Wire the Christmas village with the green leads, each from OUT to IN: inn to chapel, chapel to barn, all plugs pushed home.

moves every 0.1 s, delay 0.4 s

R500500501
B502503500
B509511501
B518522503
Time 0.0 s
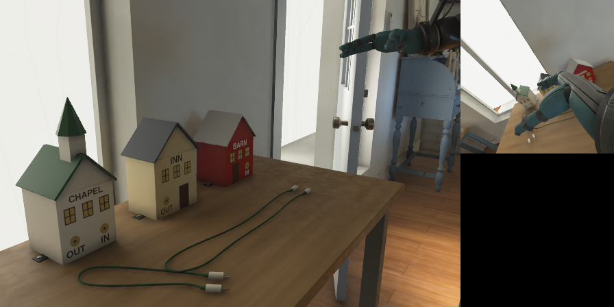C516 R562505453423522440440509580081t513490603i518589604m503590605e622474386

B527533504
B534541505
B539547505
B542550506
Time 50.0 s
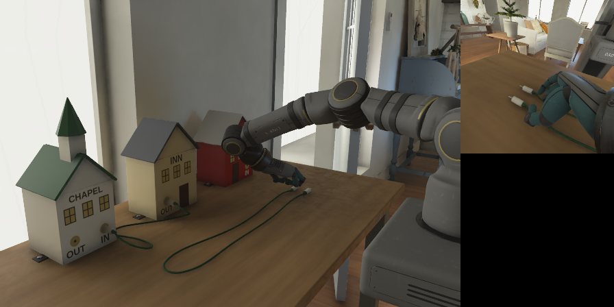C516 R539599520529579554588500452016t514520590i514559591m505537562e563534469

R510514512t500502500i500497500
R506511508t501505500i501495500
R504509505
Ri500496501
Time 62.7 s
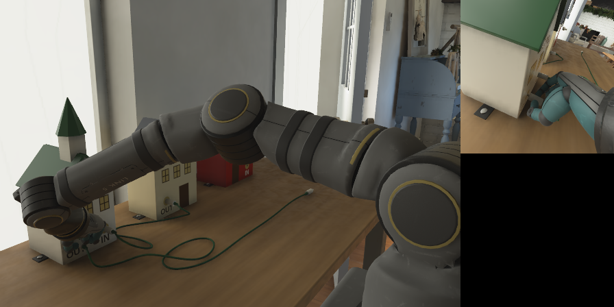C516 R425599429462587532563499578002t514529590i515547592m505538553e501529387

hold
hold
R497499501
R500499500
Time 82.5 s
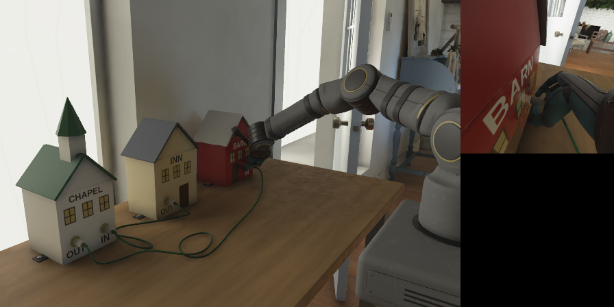C516 R513598556454579542567500574014t510520590i514555592m506537554e570527470

R529472480t500485512i499517513
R536465476t501488510i500510511m500500501
R540459473t501495505
R541457471t500498501i501501501
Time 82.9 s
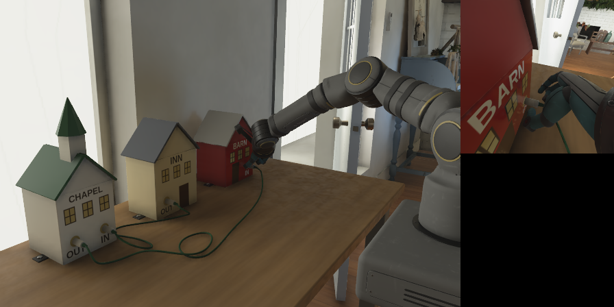C516 R516596555454579542567500574027t513512592i513565592m506536561e573522470

R541455471i500501500
R540456472
R536459475
R530466478
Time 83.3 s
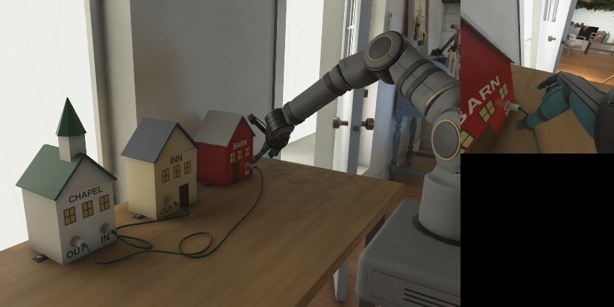C516 R525586548454578542567500574051t513495605i513582606m506536562e582508467

R522474484
R515482489
hold
R504495498
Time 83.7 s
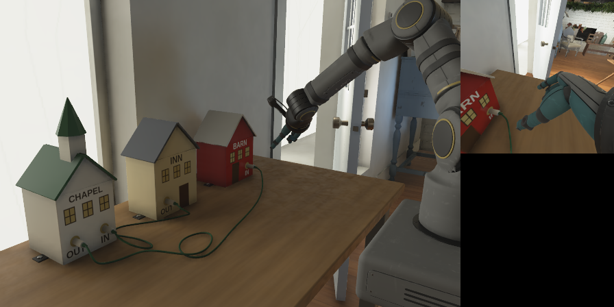C516 R537573539454578542567500574052t513496605i513583606m506536562e591492457

hold
hold
hold
hold
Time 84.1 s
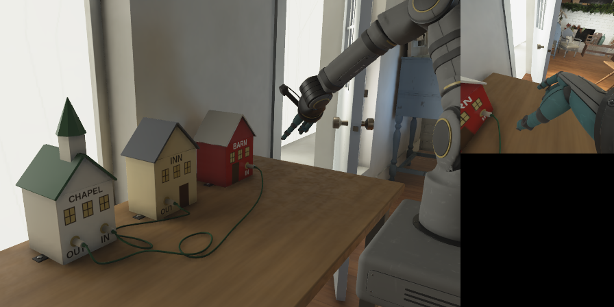C516 R543566535454578542567500574052t513495604i513583606m506536562e593486449

hold
hold
hold
hold
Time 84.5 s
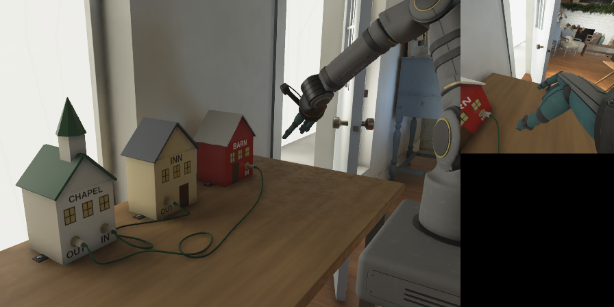C516 R543566535454579542567500574052t513495604i513583606m506536562e594486449

hold
hold
hold
hold
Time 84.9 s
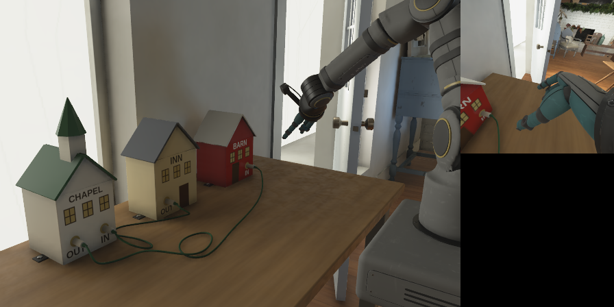C516 R543565535454579542567500574052t513495604i513583606m506536562e594486449

done
